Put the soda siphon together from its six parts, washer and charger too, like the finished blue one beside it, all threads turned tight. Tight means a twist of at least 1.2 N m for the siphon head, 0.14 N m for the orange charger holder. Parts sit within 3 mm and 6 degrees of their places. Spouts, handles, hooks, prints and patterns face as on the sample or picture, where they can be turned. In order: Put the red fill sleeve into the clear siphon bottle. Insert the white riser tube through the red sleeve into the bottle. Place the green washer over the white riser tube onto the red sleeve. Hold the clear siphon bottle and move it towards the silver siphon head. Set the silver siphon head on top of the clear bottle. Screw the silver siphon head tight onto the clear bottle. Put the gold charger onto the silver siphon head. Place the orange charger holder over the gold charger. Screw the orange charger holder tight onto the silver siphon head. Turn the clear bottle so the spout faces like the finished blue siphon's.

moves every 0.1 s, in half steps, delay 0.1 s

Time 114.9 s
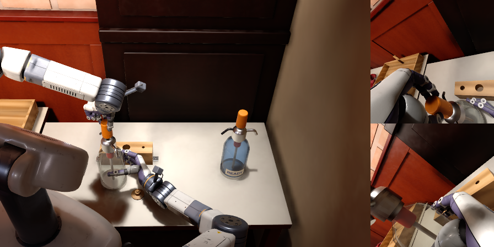C544 R448757461401500511511500599089t515492624i521597627m504596626r487596623l472604602e537726372 L445710461500600500540500408026t515473624i524433625m506432625r490460559l479459553e376637438

L500502500500624500500l500499498e375540482
L500502500500622500500r499499499
L498502501500618500500
L498502501500608500500e413556479
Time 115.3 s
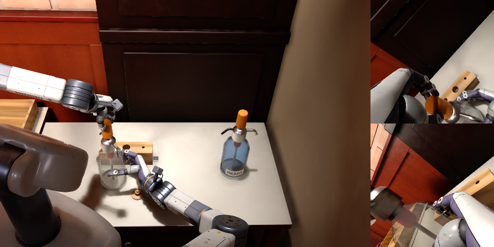C544 R448757461401500511511500599089t515492624i521597627m504596626r487596623l472604602e537726372 L445710461500600500467500406026t515473624i524433625m506432625r490459557l478459551e357643436

L501502502500598500500r500499499
L503502501500592500500
L501502502500590500500t500489497i499507498m500504499r500498499
L499502503500590500500t500487497i499508498m500505499
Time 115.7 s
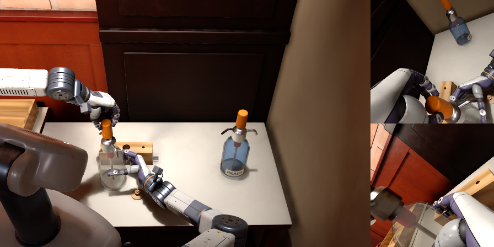C544 R448757461401500511511500599089t515492624i521597627m504596626r487596623l472604602e537726372 L445710461499600500415499447026t515473624i524433625m506432625r490458556l478458551e344653433

L499502503499590498500
L501502502499592498500
L503502501502594499500t501486496
L503502501502606499500
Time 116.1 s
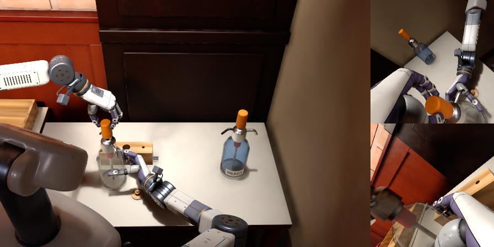C544 R448757461401500511511500599089t515492624i521597627m504596626r487596623l472604602e537726372 L445710461500600500400500505026t515474624i524433625m506433625r490457556l478458551e344660435

L501502502500616500500e576514544
L501502502498624501500
L503502501501626502500e609502544
L504502500501624502500
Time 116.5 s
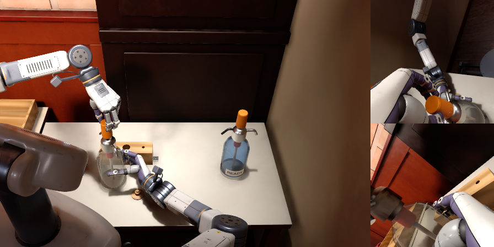C544 R448757461401500511511500599089t515492624i521597627m504596626r487596623l472604602e537726372 L445710462500600500433500575026t516473624i524433625m506432625r490457556l478458551e357664444

Rt498527503r501495500 L503502501501626502500e614498530
L503502501499626503500
L503502501501622502500t500489498i499506499m500504499e596480510
L502502499502582503500t500496499i499502499m500502499e562472501
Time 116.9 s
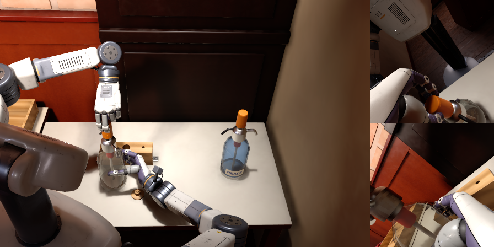C544 R448757462401500511511500599089t515492624i521597627m504596626r488596623l472604602e537726372 L445710462502600499522500598026t516473624i524433625m506432625r490457556l478458551e383664450

L500500500502532503500t500501500i500499500m500499500
L498500501502498503500t500503500i500497500m500497500
L498500504501482502500t499505500i500495500m500495500
L499500503501448502500t499506500i500493500m500493500r500500503l500501503e466496495
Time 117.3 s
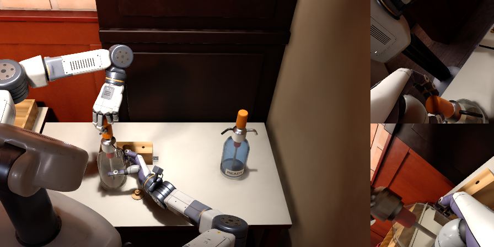C544 R448757461401500511511500599089t515492624i521597627m504596626r488596623l472604602e537726372 L445710462500600500531500595032t516476624i524429626m506430625r490457556l478458551e385661449

L500500500500408500500i499494500m500496500r500502506
L499500498500382500500i499497500r500501504l501502506e405500485
L497500499500376500500i499500500r500502505
L497500499500376500500i500501500r500501504l500500503e391494467
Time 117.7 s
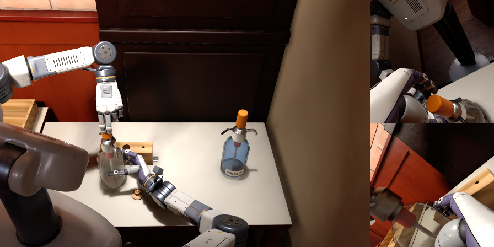C544 R448757461401500511511500599089t515492624i521597627m504596626r488596623l472604602e537726372 L445710462500600500472500596041t515481624i524424626m506425625r490458561l478460556e375661448

L498498501502376499500r500502503l500500502
L499498498501376497500r500500502l500500502e399488453
L499498498501378497500r500500502
L499500498501390497500e432474453
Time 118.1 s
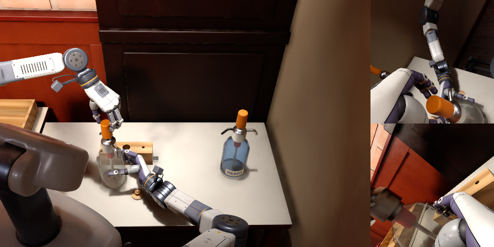C544 R448757461401500511511500599089t515492624i521597627m504596626r488596623l472604602e537726372 L445710462499600500406499533041t515481624i524425626m506425625r490459565l478461559e350659439

L502500499501402497500
L502498499501410497500
L502498499500414500500
L501500497500416500500
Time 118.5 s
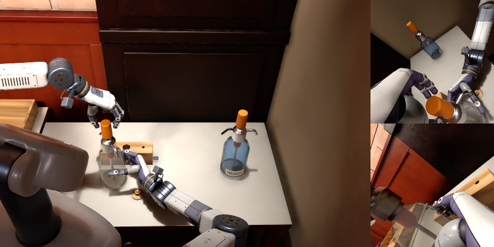C544 R448757461401500511511500599089t515492624i521597627m504596626r488596623l472604602e537726372 L445710461500600500405500469041t515481624i524425626m506425625r490459566l478461559e343653432

Rt500527503i499495501r500494501 L501500497500416500500e509482499
L500500500500412500500e520500513
L501500502500408500500
L502500503500400500500
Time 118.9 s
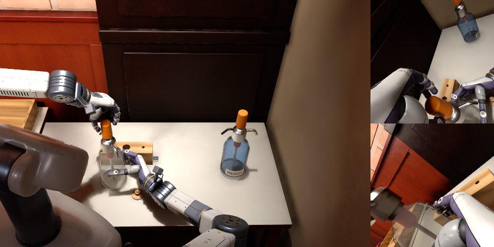C544 R448757461401500511511500599089t515492624i520597627m504596626r487596623l472604602e537726372 L445710461499600500432499426041t515481624i524425626m506425625r490459566l478461559e345650432

L504500502500388500500
L503500501500380500500e617440523
L503500501501376502500
L501500502501374502500e628458515
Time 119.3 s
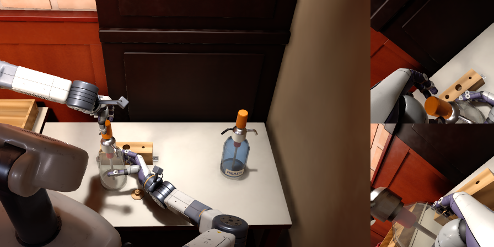C544 R448757461401500511511500599089t515492624i520597627m504596626r487596623l472604602e537726372 L445710461501600499503499400041t515481624i524425626m506425625r490459566l478461559e361642437

L501502502499376503500
L500500500498376501500t500495500i500505500m500505500e607490508
L502500499498376501500
L502500499498396501500i500505500
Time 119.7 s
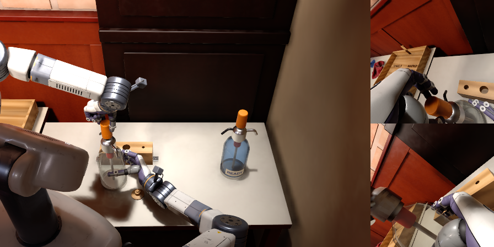C544 R448757461401500511511500599089t515492624i520597627m504596626r487596623l472604602e537726372 L445710461501600500577500436036t515479624i524427626m506428625r490459566l478461559e384637439

L502502499498442501500t500496500i500506500m500505500
Li500505500m501500500
Lt500496500i500501500
L502500499500500500500t500501500i500502500m500501500
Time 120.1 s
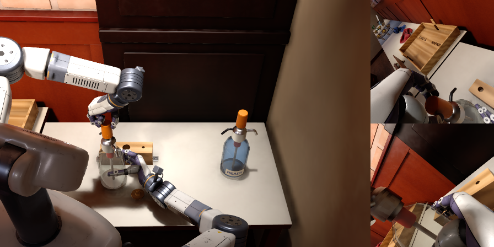C544 R448757461401500511511500599089t515492624i520597627m504596626r487596623l472604602e537726372 L445710461500600500595500468029t516475624i524432626m507430626r490459566l478461559e392638440

Lt500496499i499505499m499505499r500500499
Lt500491498i499508498m499507498r500500497l501500498
L500502500500504500500t501486497i499509498m500508498
L499502498500506500500t501489497i499507498m500505498r500500497l501499497
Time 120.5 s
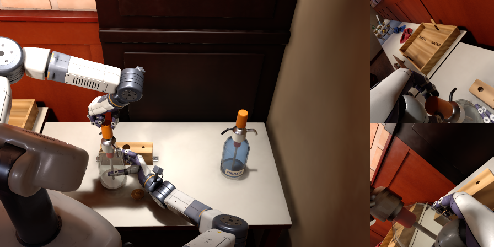C544 R448757461401500511511500599089t515492624i520597627m504596626r487596623l472604602e537726372 L445710461500600500595500468026t515474624i524434626m506432625r490459564l479461558e393638440

L499502498500510500500t501491498i499506499m500504499r500500497
L500502500500518500500t500490497i499507498m500505498l501500498
L501502502500552500500t500488497m500506498r500500497l500500498e472490494
L500502500500592500500i498508498l500500498
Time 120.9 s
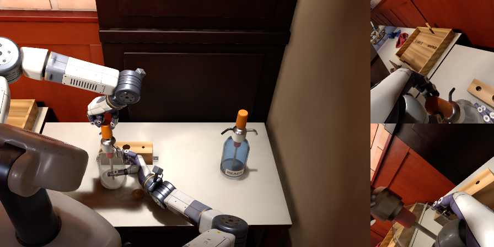C544 R448757461401500511511500599089t515492624i520597627m504596626r487596623l472604602e537726372 L445710461500600500591500458026t516473624i524433626m506432625r490460561l479460556e392638440

L499500498500616500500r500499497l500500498
L499502498500624500500r500499497l500499498e398508492
L500502500500624500500i499508498l500499498
L500502500500622500500e378534483
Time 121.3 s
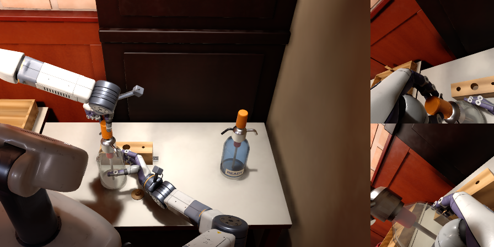C544 R448757461401500511511500599089t515492624i520597627m504596626r487596623l472604602e537726372 L445710461500600500525500403026t516473624i523433626m506432625r490459557l478459553e371638438

L500500500500622500500t499488497r500499499l500499498
L498502501500618500500e388556477
L498502501500610500500
L500502500500602500500r499499499
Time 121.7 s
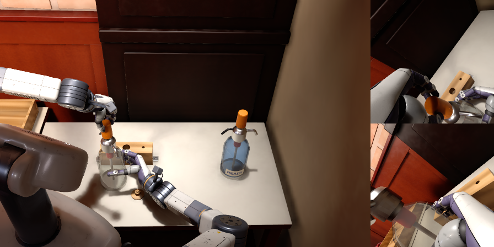C544 R448757461401500511511500599089t515492624i520597627m504596626r487596623l472604602e537726372 L445710461499600500447500415026t515474624i524434625m506432625r490458556l478458551e349648434

L501500502500594500500
L502500503499588498500
L500500504499586498500t500492498i499505499m500504499e484548505
L499502503500586500500
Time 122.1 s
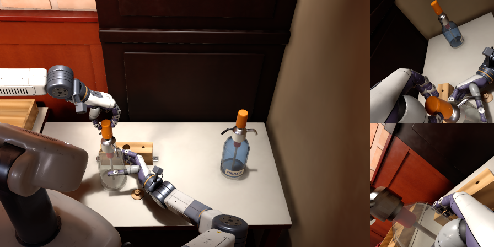C544 R448757461401500511511500599089t515492624i520597627m504596626r487596623l472604602e537726372 L445710461500600499407499462026t515474624i524434625m506432625r490457556l478458551e342658433

L499502503502590499500t500490498
L501502502502594499500t501488497i499506498
L501502502500604500500t501486497i499507498m500505498
Rt498527503i501494501r501495500 L501502502500614500500
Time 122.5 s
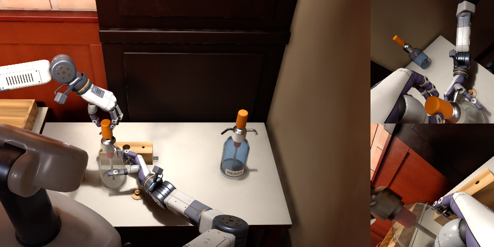C544 R448757461401500511511500599089t516492624i520597627m504596626r487596623l472604602e537726372 L445710461500600500401500516026t515474624i524434625m506432625r490457556l478458551e345663437

L503502501500622500500t500487497e593512550
L503502501501626502500
L503502501501626502500e610500539
L502502499499626503500
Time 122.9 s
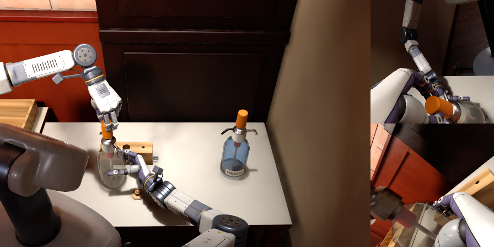C544 R448757461401500511511500599089t515492624i521597627m504595626r488596623l472604602e537726372 L445710462501600501454500589026t518474624i524433625m506433625r490457556l478458551e366666447

L502502499499626503500e609496523
L502502499501626502500t495488497e603476513
L503502501502594503500t496495499i500502500m500502500e574460500
Lt498502500i500497500m500501500
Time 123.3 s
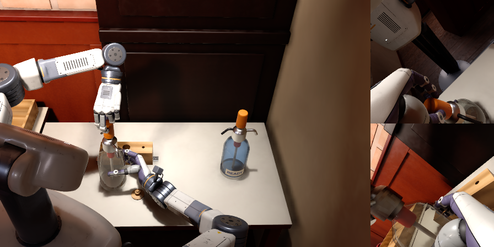C544 R448756461401500512512500599089t515492624i521597627m504595626r488596623l472604602e537726372 L445710461502600500525500597021t520471624i523437625m506432625r490457556l478458551e381665450

L498502501500508504500t499505501i500493501m500498500
L497502502499492503500t499507501i500492501m500496500
L498502504501464502500t497508501i500492501m500494500r500501502l500501502
L500500500501428502500t496507500i500494500r500501504l500501503e449500494
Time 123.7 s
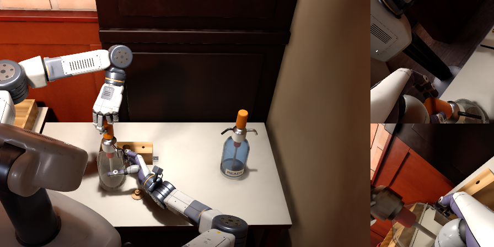C544 R447757461401500511511500599089t515492624i521597627m504595626r488596623l472604602e537726372 L445710462500600500530500595032t520476624i523430626m506429625r490457556l478458551e385662449

L500498500500428500500t496504500m501498500r501503505l501502506
L500498500500460500500m501499500r500501506l501501504
Lr500500504
L503500501500498500500r500500504l500500502
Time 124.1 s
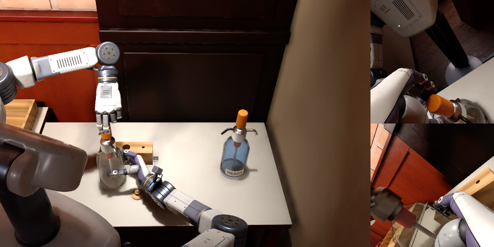C544 R447757461401500511511500599089t515492624i521597627m504595626r488596623l472604602e537726372 L445710461500600500494500600041t516482625i523425625m506426625r490460562l478460556e377662449

Lr500500502
Lr500500502l500500502
L498502501
L497510502r500500501
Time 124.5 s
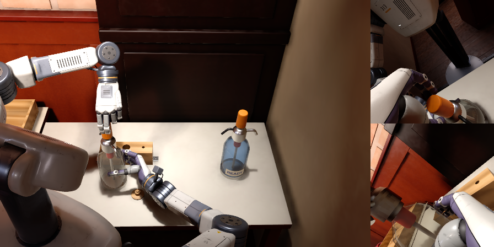C544 R448757461401500511511500599089t515492624i521597627m504595626r488596623l472604602e537726372 L445710462500600500493500600041t516482625i523425625m507425625r490459565l478460558e377662449

L495514503t499494500i501505500m500505500l501501501
L497512502
Li500505500
Lt500495500i500506500m500499500
